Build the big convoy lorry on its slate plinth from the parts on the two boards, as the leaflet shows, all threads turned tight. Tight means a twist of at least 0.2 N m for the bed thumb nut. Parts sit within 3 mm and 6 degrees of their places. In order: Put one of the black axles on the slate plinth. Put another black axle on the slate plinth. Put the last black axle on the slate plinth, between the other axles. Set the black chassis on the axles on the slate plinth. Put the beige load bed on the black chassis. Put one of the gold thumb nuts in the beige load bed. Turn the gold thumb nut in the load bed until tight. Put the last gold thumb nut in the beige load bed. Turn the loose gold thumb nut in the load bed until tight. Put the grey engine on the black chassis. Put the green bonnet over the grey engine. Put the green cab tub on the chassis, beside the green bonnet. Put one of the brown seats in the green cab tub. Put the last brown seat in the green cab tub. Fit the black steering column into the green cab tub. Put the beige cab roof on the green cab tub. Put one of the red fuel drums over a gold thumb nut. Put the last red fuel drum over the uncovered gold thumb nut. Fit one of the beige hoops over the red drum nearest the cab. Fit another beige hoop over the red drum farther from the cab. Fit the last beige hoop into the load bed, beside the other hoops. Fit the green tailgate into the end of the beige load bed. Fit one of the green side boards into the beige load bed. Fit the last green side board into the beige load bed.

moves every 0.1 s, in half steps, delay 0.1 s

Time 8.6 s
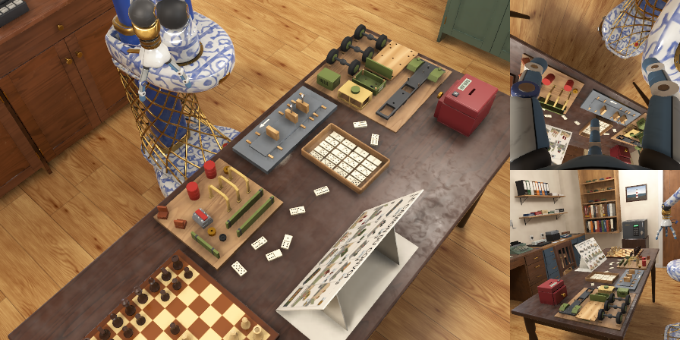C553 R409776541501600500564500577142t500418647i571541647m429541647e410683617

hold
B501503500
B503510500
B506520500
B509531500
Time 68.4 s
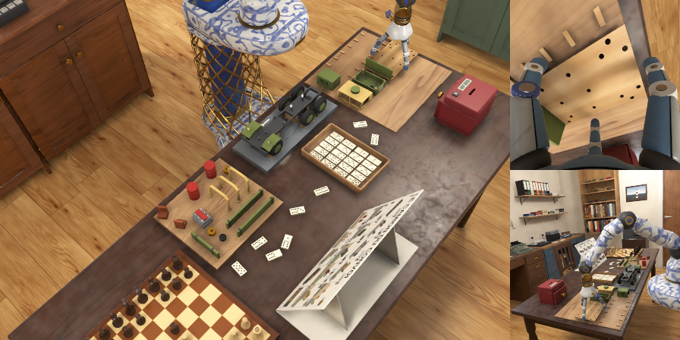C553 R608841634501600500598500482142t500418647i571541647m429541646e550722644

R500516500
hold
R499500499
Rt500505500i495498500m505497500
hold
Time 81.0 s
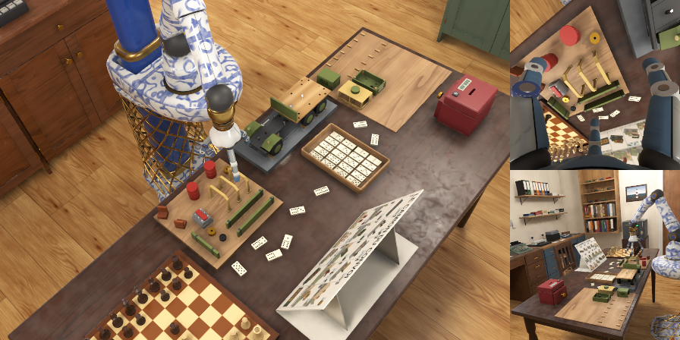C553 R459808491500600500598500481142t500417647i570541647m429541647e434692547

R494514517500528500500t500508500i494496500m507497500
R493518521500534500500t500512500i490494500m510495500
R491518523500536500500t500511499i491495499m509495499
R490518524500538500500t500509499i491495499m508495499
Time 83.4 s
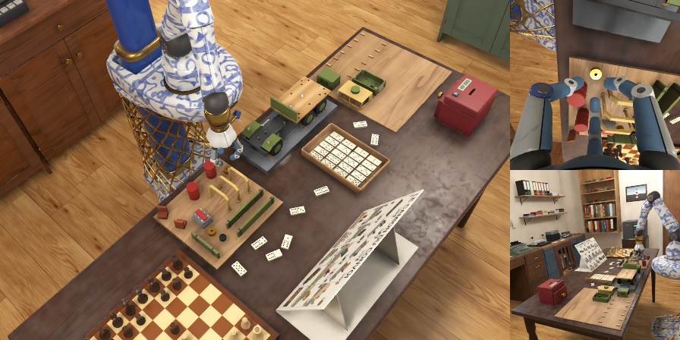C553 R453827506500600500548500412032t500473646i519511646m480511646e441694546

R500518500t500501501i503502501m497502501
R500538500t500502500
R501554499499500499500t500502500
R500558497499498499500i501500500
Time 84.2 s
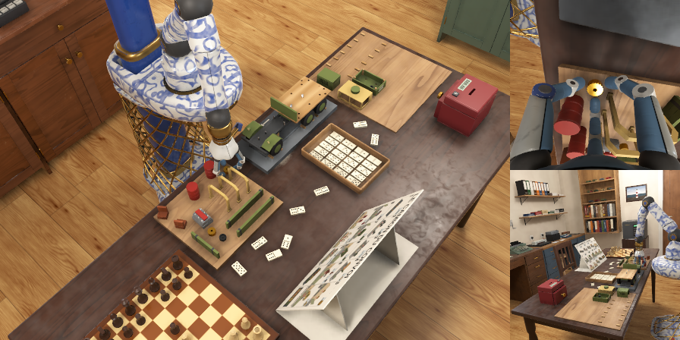C553 R453842506500600500549500413035t500474647i522512646m478513647e445703533

hold
Rt500503500i498499500m503498500
Rt500505500i496498500m505497500
Ri496498500
Rt500505500i496498500m505497500
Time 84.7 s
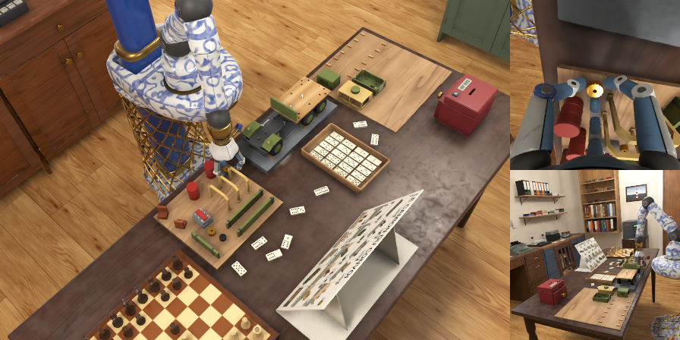C553 R453842506500600499549500413029t500478647i520511647m481511647e445703533

Rt500505500i496498500m505497500
Rt500505500i496498500m505497500
Rt500499500i496498500m501499499
Rt500502499i497499499m504498498
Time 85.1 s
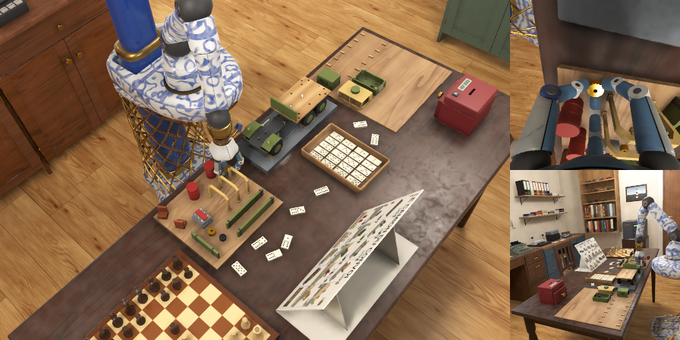C553 R453842506500600499549499413021t500482647i517510647m484509648e445703533

Rt500506497i493496496m508495495
Rt500508497i493496496m509495496
hold
hold
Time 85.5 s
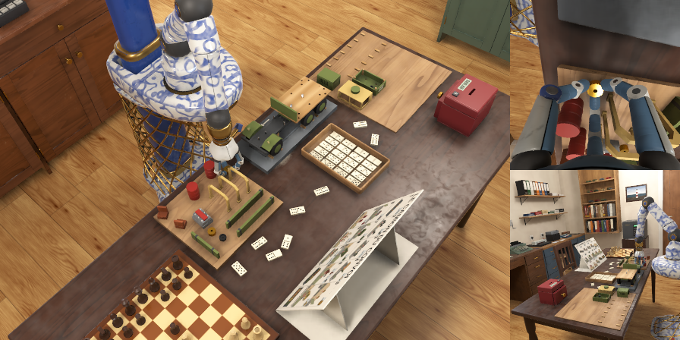C553 R453842506500600499549499413019t500482646i516509646m485508646e445703533

R500474500
R500444500
R499414501
R501394501i491495495m509495495
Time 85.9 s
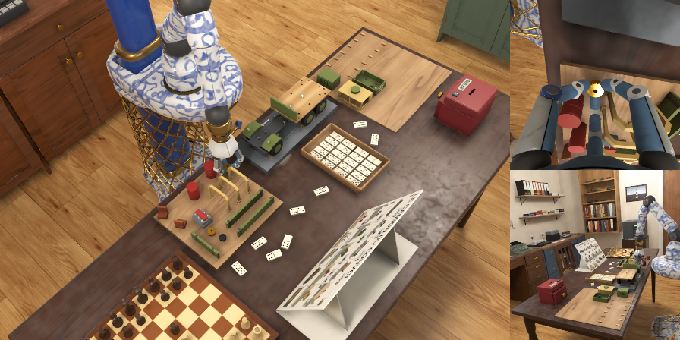C553 R453837506500600499549499413019t500483646i516509646m485509647e444699538

R515384513500494500500t500507497i490494495m510494495
R535390530500486500500t500508496i489494494m511494494
R563424555501472501500i490494495
R589460575501460501500
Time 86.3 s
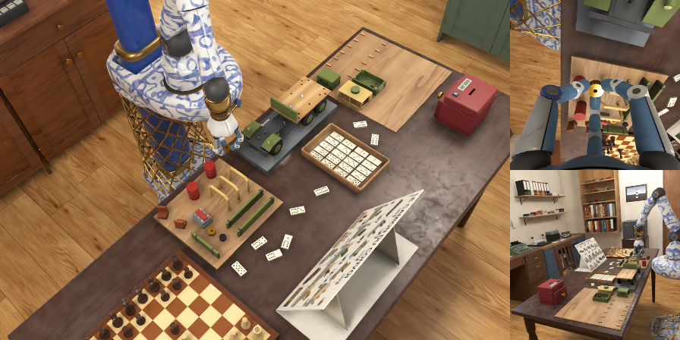C553 R458812510501600499555498416019t500483646i516509646m485508646e434687561

R603482587501454501500
R606486590500454500500
R607486591500454500500
R606486592501454499500
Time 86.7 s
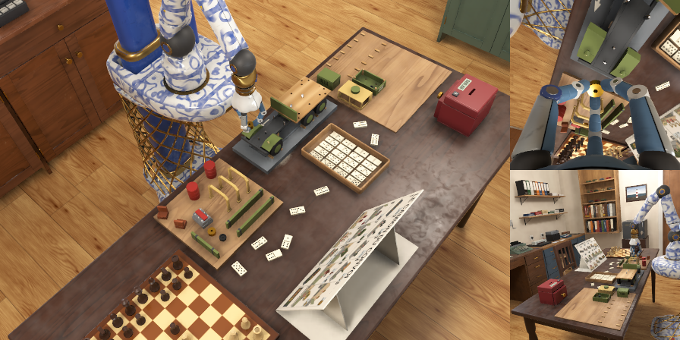C553 R479807528500600498578499438019t500483646i516509646m486508646e437686567

R606490592503454500500
R604496591501454499500
R596520582501458499500
R580544570501464499500
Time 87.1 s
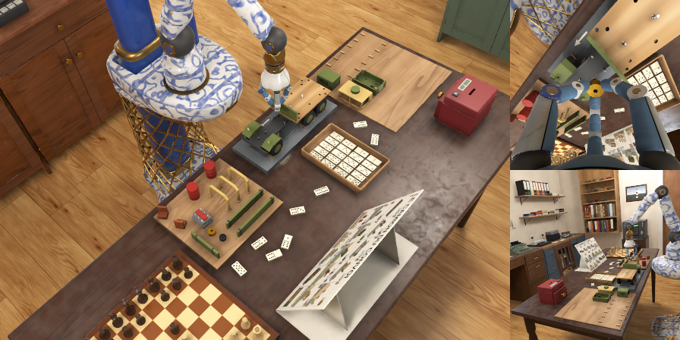C553 R501806547500600498594499467019t500483646i516509646m486508646e446689569

R552556544501478499500
R525552523501488499500
R508532509
hold
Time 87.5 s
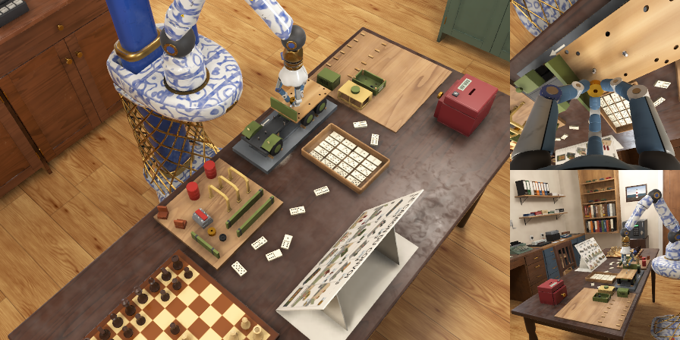C553 R510816555500600499598500481019t500483646i516509646m486508646e456694567

Rt500507497i491495495m509495496
Rt500505498i493496497m507496497
R500500500501500499500
hold
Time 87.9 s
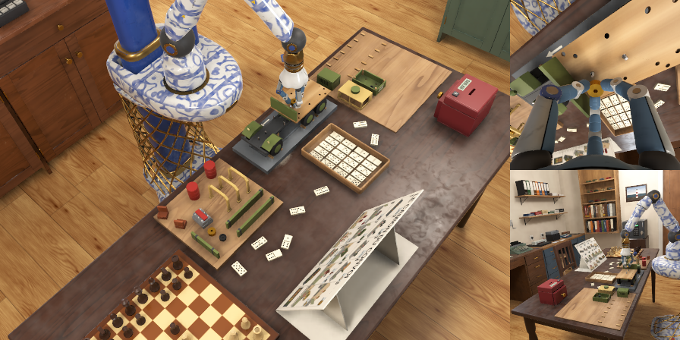C553 R510817555500600499598499481019t500483646i516509646m485508646e456694567

hold
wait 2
R499500501
R496504504
R494506506
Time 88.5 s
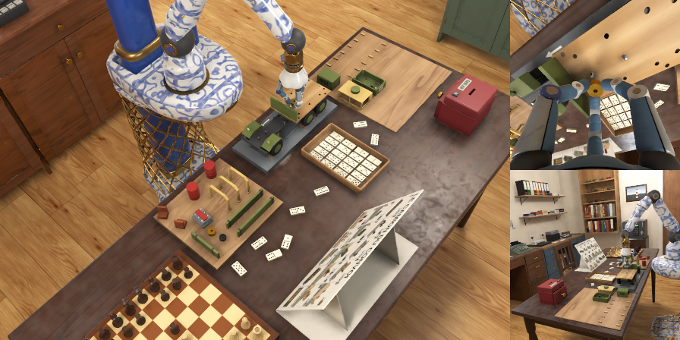C553 R510817556501600500598499481019t500483646i516509646m485508646e456694567

R494506506
R494504506
R494504506
R494504506
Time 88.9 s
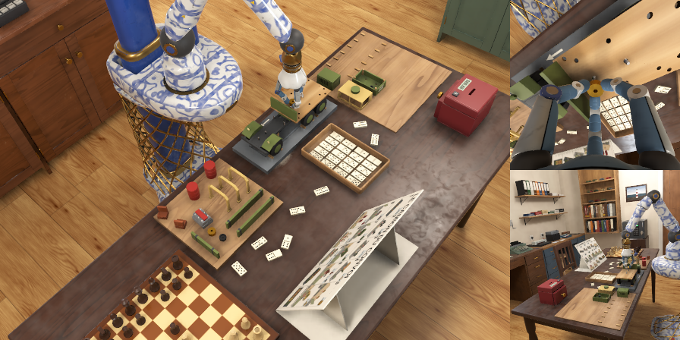C553 R509818557501600500598499481019t500483646i516509646m485508646e456694567

R494504506
R496504504
R499504501
R500504500
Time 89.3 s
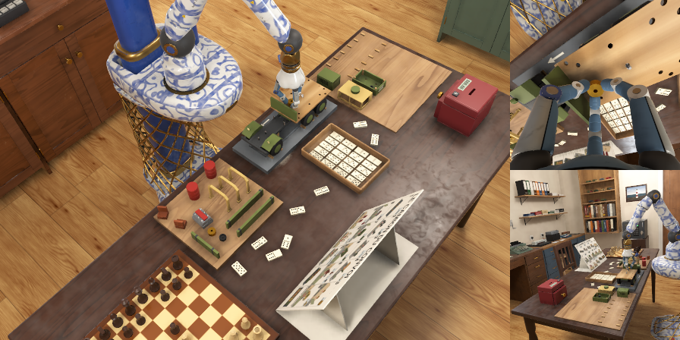C553 R508819558501600500598499481019t500483646i516509646m485508646e457694568

R500506500
R500510500
R500512500i492495496
R500510500
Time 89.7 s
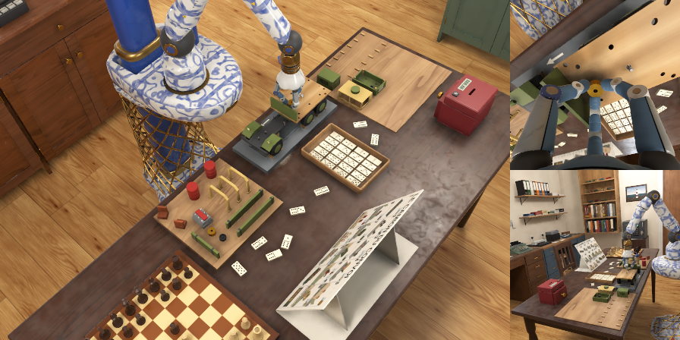C553 R508821558501600500598499481019t500483646i516509646m485508646e458695567

hold
R500500500t500507497m509496496
Rt500508497i490494495m510495496
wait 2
R500500500
hold
Rt500507497
Rt500503499i495497498m504498498
Rt500499500i500500501m500500501
Ri501501500m499501500
Rt500498500i501501500m499501500
Rt500498500i502501499m498501499
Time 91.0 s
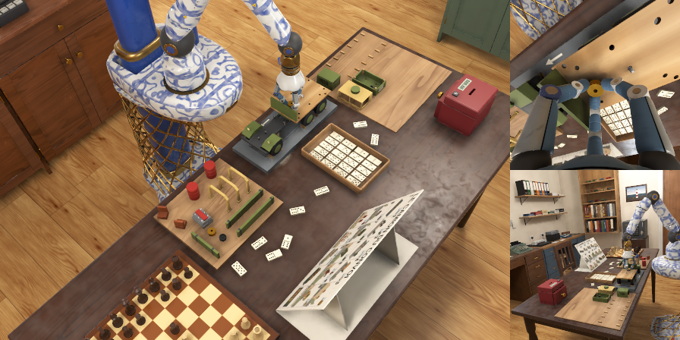C553 R508822558501600500598499481022t500481647i517510647m484509647e458695567

Rt500497500i503501500m498501500
Ri502501500m498501500
Rm497502500
hold
hold
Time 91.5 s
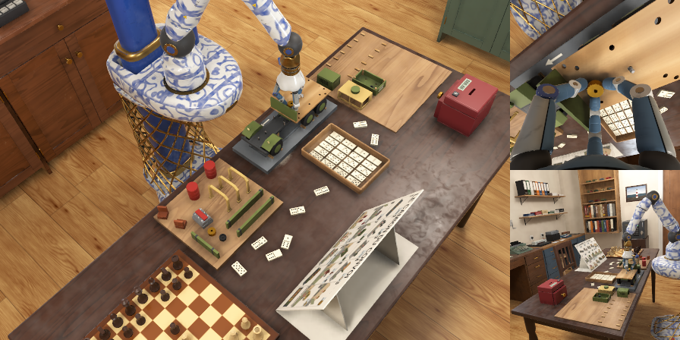C553 R508822558501600500598499481028t500478647i520511646m481511647e458695567

hold
R507502487
R514504477501502501500
R520502492
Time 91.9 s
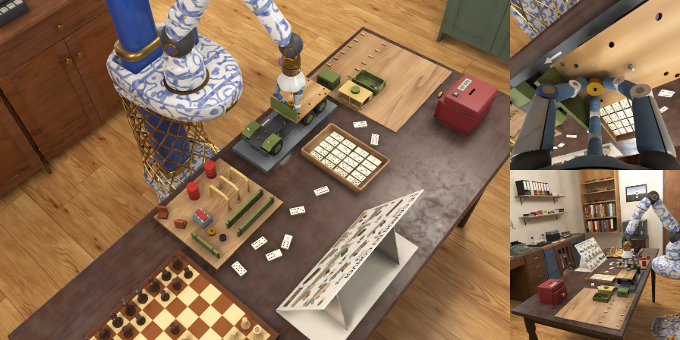C553 R509823556500600500598500480030t500477647i520511646m480512647e460696566

R521500516501500499500
R525500528
R527500533t500507498
R507500538t500511497
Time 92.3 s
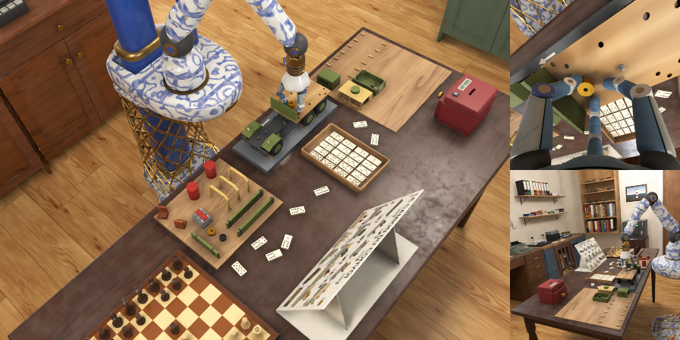C553 R513823560500600501598500480035t500469649i520511646m480512647e462697567

R479500538t500513496
R465498515t500506498
R469500489t500499500
R472500474t500497501m500496499
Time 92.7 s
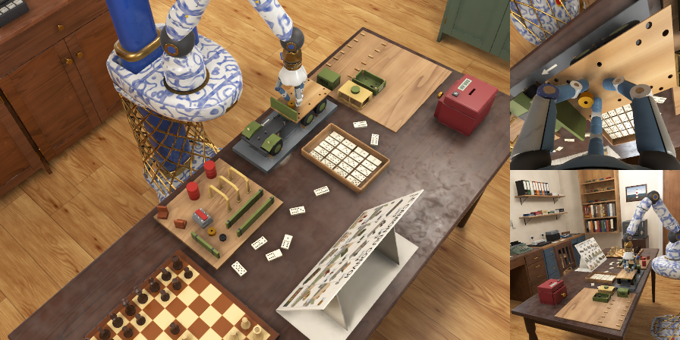C553 R509822563501600501598499480028t500480646i519511646m483518647e459695569

R473500470m497492500
R496500462m496488500
R523500461m499487499
R534500483m501495499
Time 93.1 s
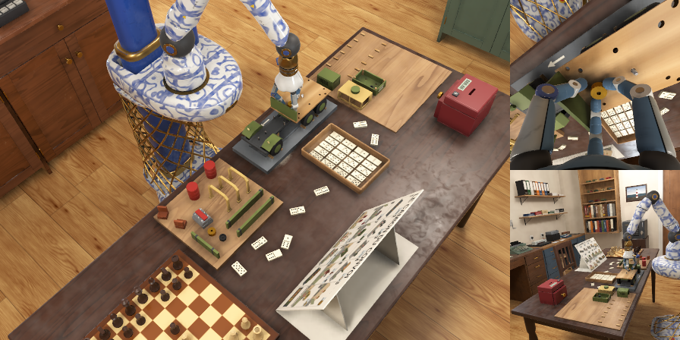C553 R508822556501600501598499480029t500478646i521511647m480510647e459695565

R528500511m500499499
R528498528m500502500
R527500533t500507498
R505502537t500511497
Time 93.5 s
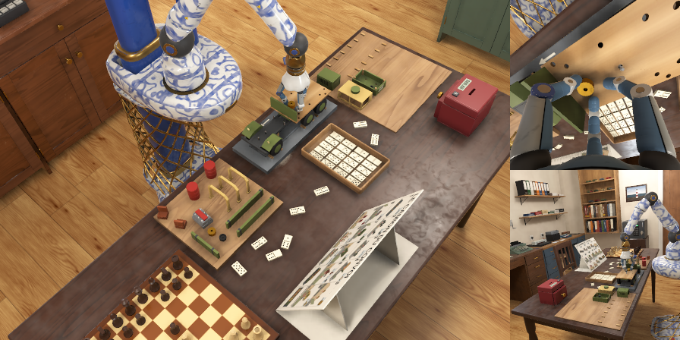C553 R513822560500600501598500480035t500469649i520511647m480510646e462697567

R477500537t500513496
R465498515t500507498
R470500490t500499500
R472502474t500497501
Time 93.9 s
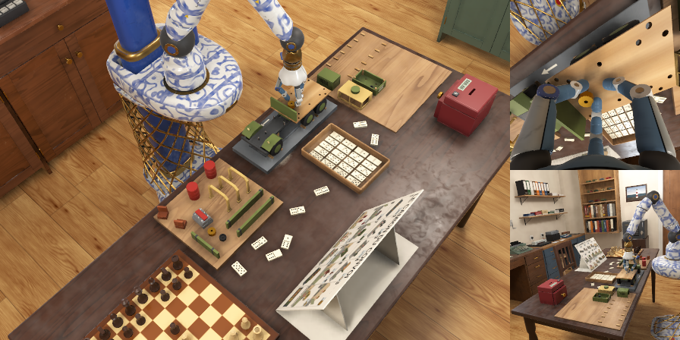C553 R509822563501600501598499480028t500481645i519511646m483518646e459695569

R472500469m499495500
R493500462m497491500
R523500461m499489499
R535500485m499493499
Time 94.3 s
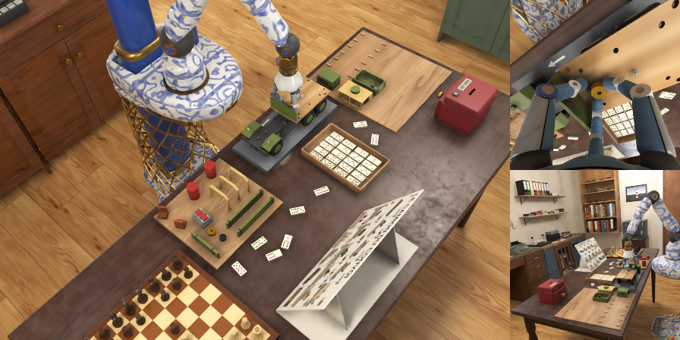C553 R508822556501600501598499480029t500478646i521511647m481513646e459695565

R528500511m499498500
R528500528
R527502533m500501500
R505500537t500511497
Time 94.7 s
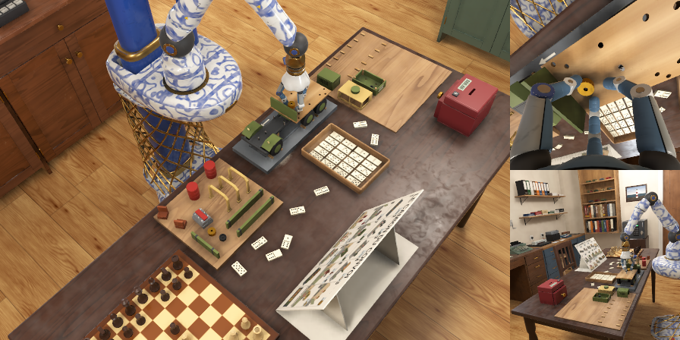C553 R513822560500600501598500480035t500469648i520511647m480510646e462697567

R477500537t500512497m500501500
R465500515
R472500489t500499500
R473500473t500497501
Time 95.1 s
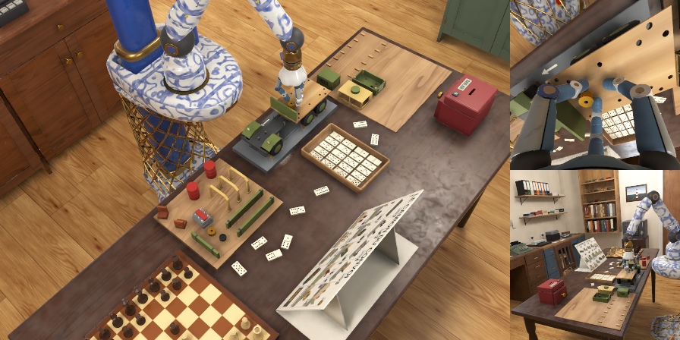C553 R509822563501600501598499480028t500480646i519511646m484518646e459695569

R473500470m497493500
R495500463m496489500
R523500461m498487499
R534500483m500494499
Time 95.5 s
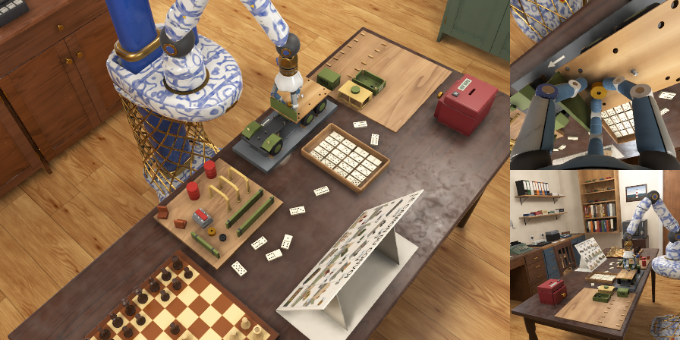C553 R508822556501600501598499480030t500478647i521511647m480511646e459695565

R528500511m501500500
R528498528
R527500533t500507498
R505502537t500511497m500501500
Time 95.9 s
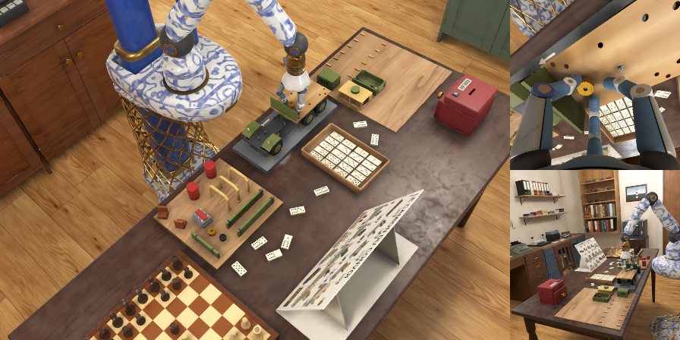C553 R513822560500600501598500480035t500469649i520511647m481510646e462697567

R477500537t500513496
R465498515t500506498
R470500490t500499500
R472502474t500497501
